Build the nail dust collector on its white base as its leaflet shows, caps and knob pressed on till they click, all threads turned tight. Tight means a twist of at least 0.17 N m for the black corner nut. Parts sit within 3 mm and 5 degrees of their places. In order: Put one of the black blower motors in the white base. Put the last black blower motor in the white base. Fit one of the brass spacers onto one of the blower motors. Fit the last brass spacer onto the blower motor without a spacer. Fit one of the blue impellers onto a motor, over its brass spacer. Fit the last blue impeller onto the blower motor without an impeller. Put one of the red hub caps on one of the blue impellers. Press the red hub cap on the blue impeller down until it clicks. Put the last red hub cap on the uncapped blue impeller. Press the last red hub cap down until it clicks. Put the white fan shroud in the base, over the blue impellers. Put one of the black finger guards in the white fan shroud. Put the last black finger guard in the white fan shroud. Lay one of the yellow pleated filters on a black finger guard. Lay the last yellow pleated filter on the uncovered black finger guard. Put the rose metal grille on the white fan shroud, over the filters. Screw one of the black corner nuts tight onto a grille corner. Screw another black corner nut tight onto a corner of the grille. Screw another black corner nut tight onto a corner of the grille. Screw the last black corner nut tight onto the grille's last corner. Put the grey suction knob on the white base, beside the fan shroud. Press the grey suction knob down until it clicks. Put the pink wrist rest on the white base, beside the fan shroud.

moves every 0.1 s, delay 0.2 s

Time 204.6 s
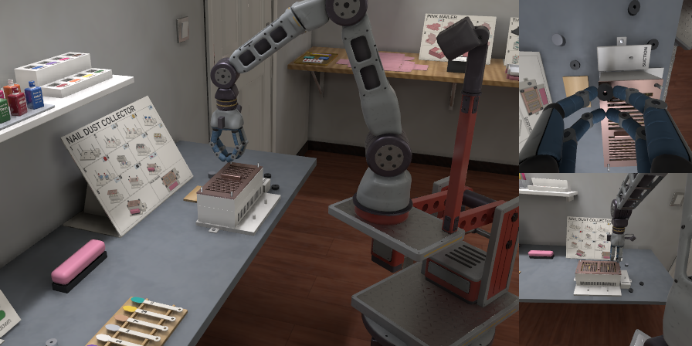C524 R473651635501600500594499466019t518483646i518517646m482508644r482492644e553540624

R500505500
R500505500
R500505500
R501504500
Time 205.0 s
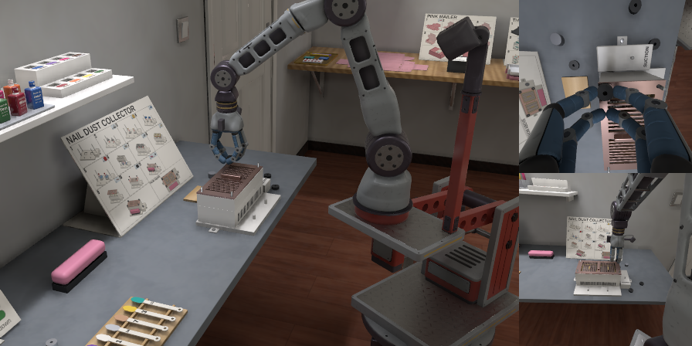C524 R473653635501600500594500466019t518483646i518517646m482508644r482492644e552540624

R501504500
R500503500
hold
R500500500
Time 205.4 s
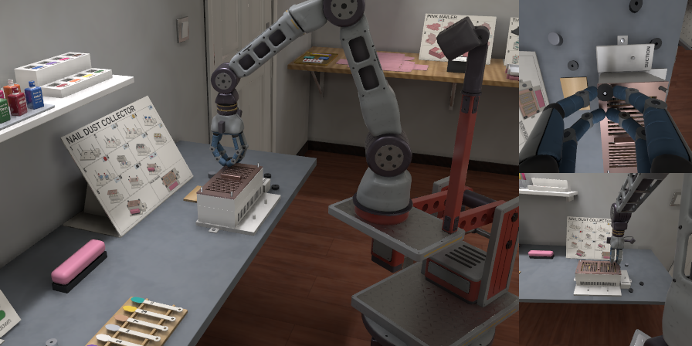C524 R473654635501600500594500466019t518483646i518517646m482508644r482492644e551540624

hold
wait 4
R498500501499513501500
R496500502500528501500
R494501504500544500500
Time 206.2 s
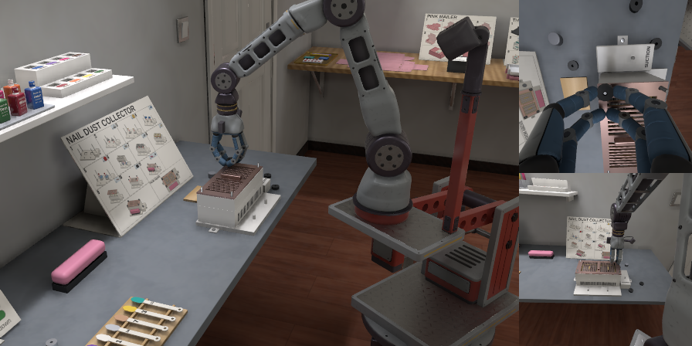C524 R473654635501600500594500465019t518483646i518517646m482508644r482492644e551540624

R494501505500554499500
R494501507500559500500
R496500508500560500500
R497500509500560500500
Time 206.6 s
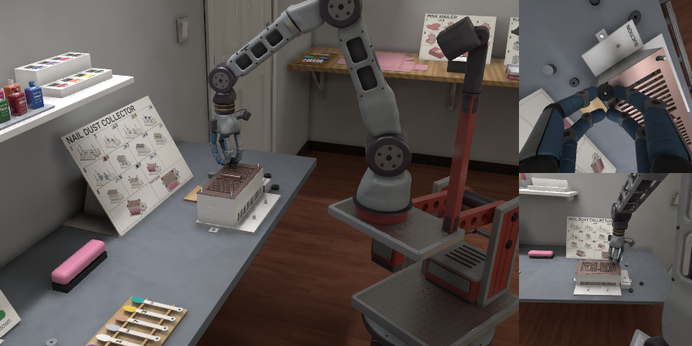C524 R471654637501600500555500417019t518483646i518518646m482508644r482492644e550541624

R499501509500561500500
R501501509501561500500
R503500508501560500500
R505500507500560500500
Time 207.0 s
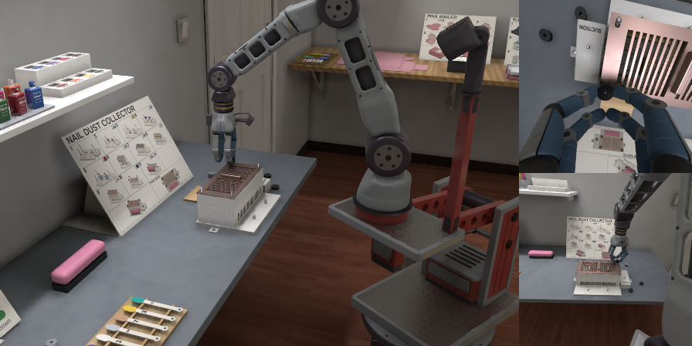C524 R470654640500600500475500403019t518483646i518517646m482508644r482492644e549541626

R506500506500561500500
R507500505500561500500
R508500504501560500500
R509500502501560500500i500492498
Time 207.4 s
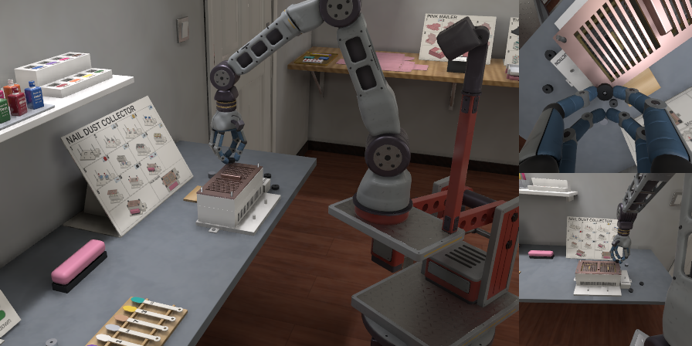C524 R473654643500600500412500453019t518482646i518517646m482508644r482492644e550541627

R509501500501560500500
R508501498500561500500t500508497
R508500496500561500500
R507500494500561500500
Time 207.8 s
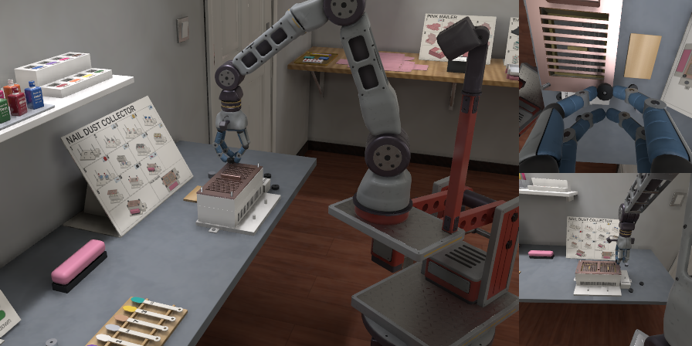C524 R476654644500600500406500533019t518482647i518517646m482508644r482492644e553540626

R505500493501560500500
R504501492501560500500
R502501492500560500500
R500500491500561500500
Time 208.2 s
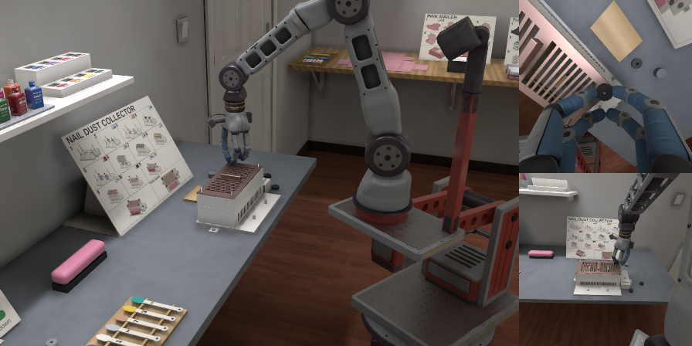C524 R479654641500600500461500592019t518482646i518517646m482508644r482492644e555539625

R498500491500561500500
R497500492500561499500
R495501493500560500500
R494501494500560500500
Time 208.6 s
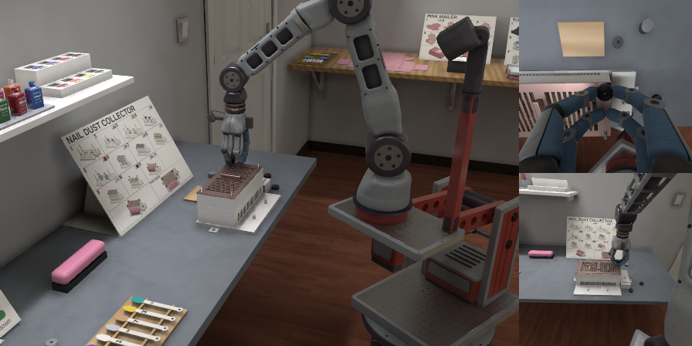C524 R479654638500600500542500591019t518482646i518517647m482508644r482492644e556539624

R493500495501559500500
R493500497500551499500
R494501498500540500500
R496501500500523500500
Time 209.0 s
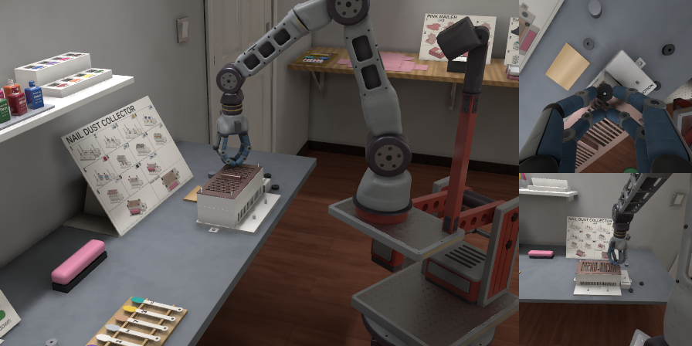C524 R476654635500600500595500532019t518482646i518517647m482508644r482492644e554539624

R499500500500510500500
hold
hold
hold
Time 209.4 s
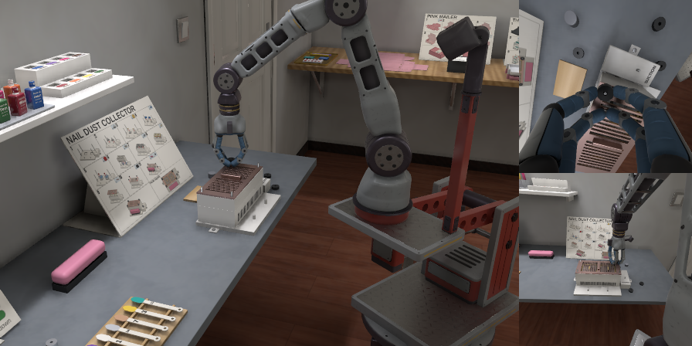C524 R475654635500600500600500504019t518483646i518517647m482508644r482492644e553540624

R500500500500498500500t500504499i500495499
R501500500500495500500t500499500i500499500
R501499500500492500500i500501500m500501500r500499500
R502498501500487500500
R503499501500477500500t500499500i500501500m500502500r500498500
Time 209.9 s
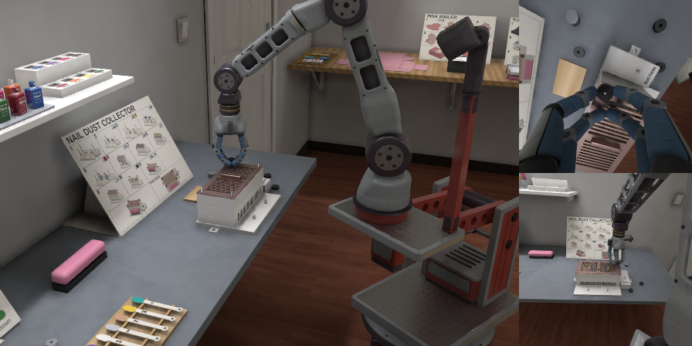C524 R475654635500600500600500508021t518481647i518518647m482508644r482492644e553540624

R505499502500465500500i500501500m500502500r500498500
R507500503500453500500t500496499i500504499m500505500r500495500
R507500505499443500500t500496499
R507500507499438500500i500502500
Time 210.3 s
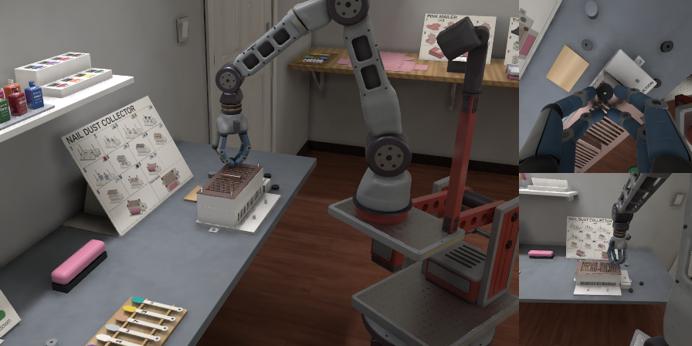C524 R477654636500600500590500544025t518480647i518520647m482510644r482490644e554539624

R505500508499437500500t500500501m500506502r500494502
R503500509500437501500t500502501m500507502r500493502
R501500509500437500500m500507502r500493502
R499500510500437500500t500501500
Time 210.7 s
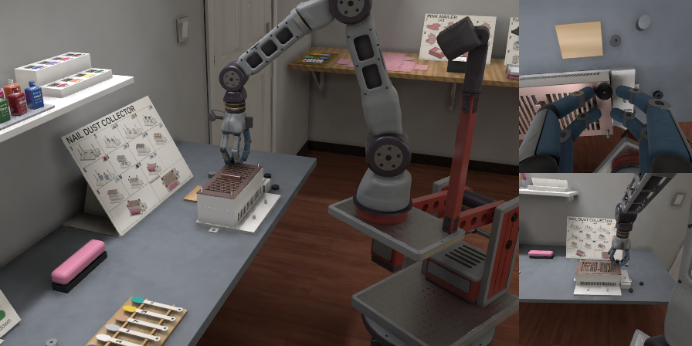C524 R479654638500600500528500596030t518477646i518523647m482516645r482484645e556539624

R496500509500437500500m500503501r500497501
R495500508499437500500
R494500507499437500500
R492500506500437500500
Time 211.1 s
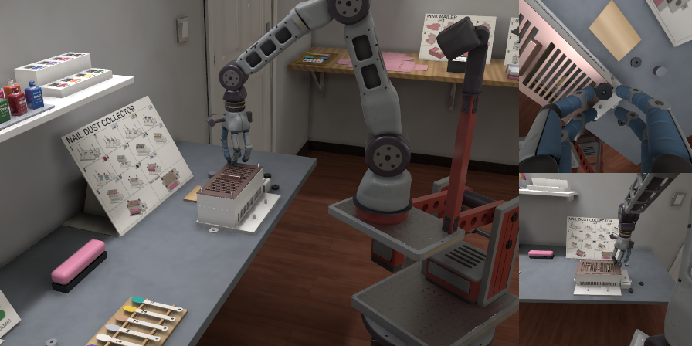C524 R478654642500600500444500583029t518478647i518523647m482521646r482479646e555539625

R490500504500437501500
R490500501500437500500
R490500499499437500500
R491500497500437500500
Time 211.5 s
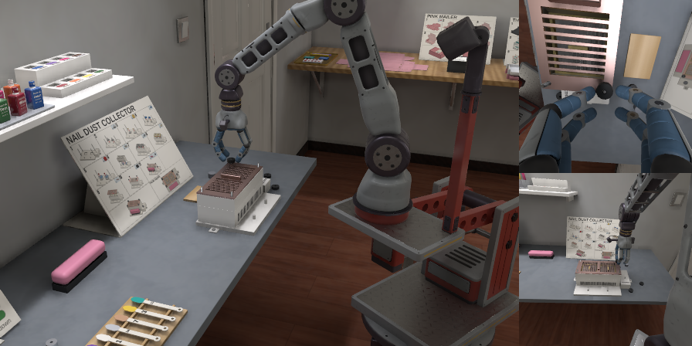C524 R475654644500600500401500511029t518478647i518523647m482522646r482478646e553540626

R492501495500437500500
R493500494500437500500
R494500492499437500500
R496500491499437500500
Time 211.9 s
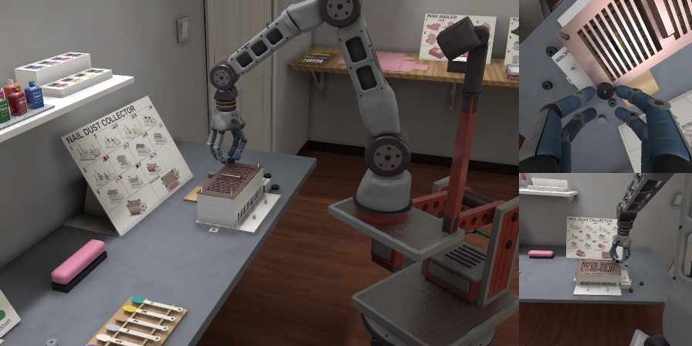C524 R472654643500600500427500432029t518478647i518523647m482522646r482478646e550541626

R498501490499437500500
R500500491500437500500
R502500491500437501500
R504500491500437501500
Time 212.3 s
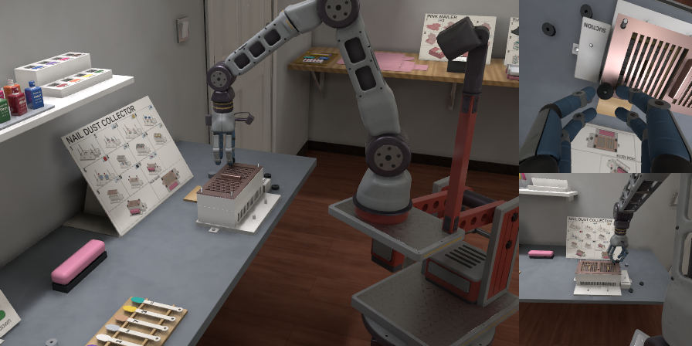C524 R470654639501600500505500400029t518478647i518523647m482522646r482478646e549541626

R506500492499438500500
R507501494500443500500
R506502497500453500500
R504502498500471500500
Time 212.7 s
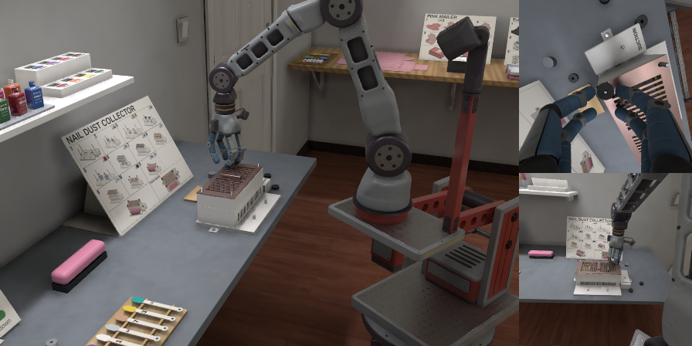C524 R472654636500600500579500439029t518478647i518523647m482522646r482478646e550541624

hold
hold
R500500500500500500500
hold
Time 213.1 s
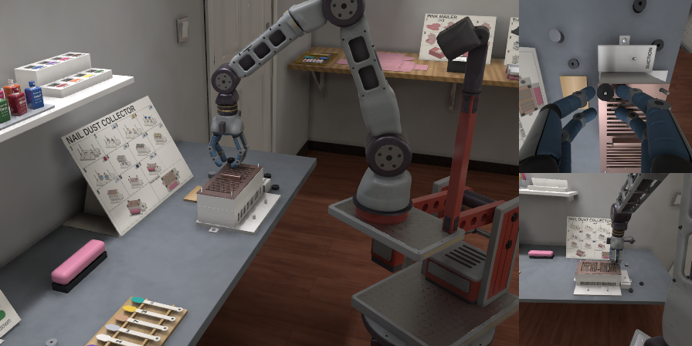C524 R473654635500600500595500470029t518478647i518523647m482522646r482478646e551540624

hold
R500500500500501500500t500503500i500496500m500497500r500503500
R500500501500503500500t500505500i500494500m500495500r500505500
R499500501500509500500
R497500501500516500500t500507498i500489496m500490497r500510497
R495500502500530500500t500517492i500475488m500477489r500523489
R494500504500543500500t500521490i500469484m500473486r500527486
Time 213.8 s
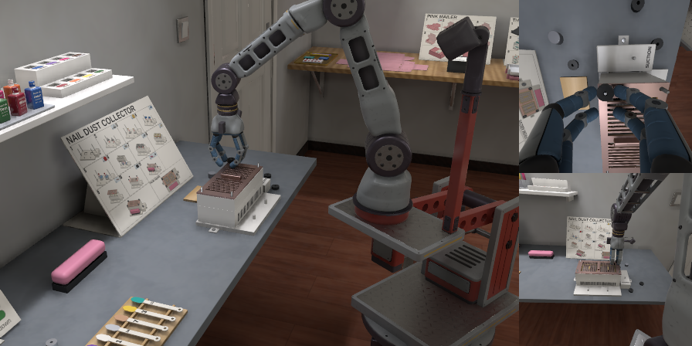C524 R473654635500600500594500465023t518481647i518519647m482518646r482482646e551540624

R494500506500553500500t501516492i500475488m500487493r500513493
R495499507500558500500t501512495i500479491m500494498r500506498
R496499509501561500500t501511496i500481493m500496499r500504499
R498499510501562500500t500510496i500482493m500496499r500504499
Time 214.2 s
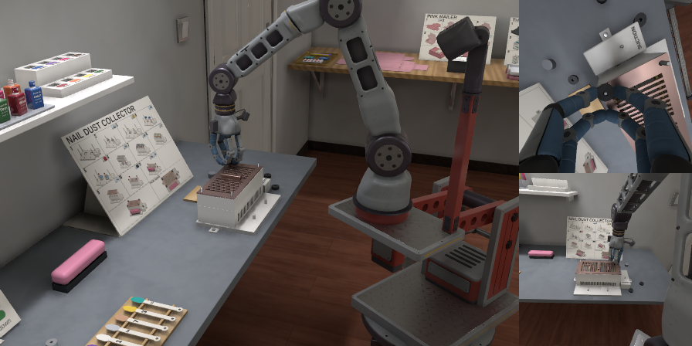C524 R471655637500600500563500422018t518484646i518518646m482505641r482495641e550541625

R500499510500562500500i500483493m500497498r500503498
R502499509500562500500t500509497i500485494m500498499r500502499
R504500508500562499500t500508497i500486495m500499500r500501500
R505500508500562499500t500508497i500487495m500499500r500501500
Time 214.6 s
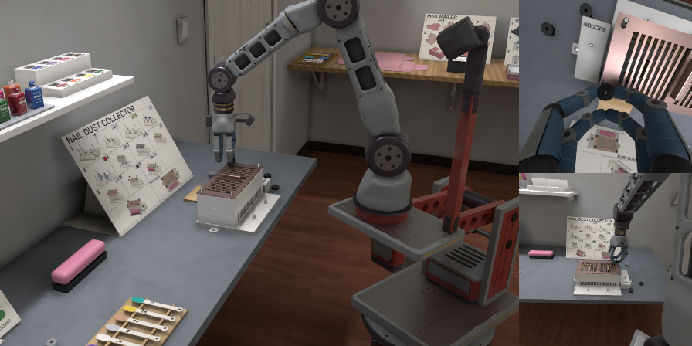C524 R470655640500600500483500401019t518483646i518518646m482506642r482494642e549541626

R507499507500563500500t500508497i500488496m500501500r500499500
R508499505501563500500t500507497i500489496
R509499502501562500500i500490496m500501500r500499500
R509500500500562499500i500489496
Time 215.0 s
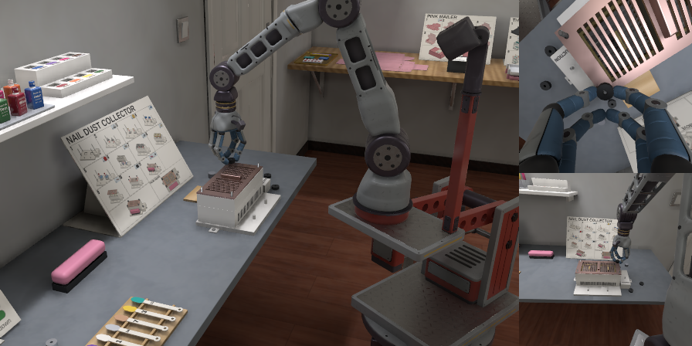C524 R472655643500600500414500448019t518482646i518517646m482507643r482493643e550541627

R510499498500562500500i500492498m500502501r500498501
R509499496500562500500t500509497i500489496m500498500r500502500
R508499494500562500500m500499500r500501500
R506500493500562499500t500510497i500487495m500497499r500503499
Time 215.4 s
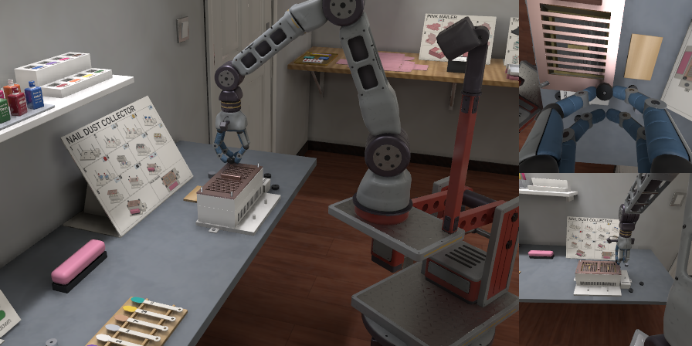C524 R476655644500600500405500531019t518482646i518517646m482508643r482492643e553540626

R505500492500563500500t501510496m500497498r500503498
R503500491500563500500t501513496i500484494m500494498r500506498
R501499491500562500500t501511496i500486495m500497499r500503499
R498499491500562500500t500510497i500487496m500498500r500502500
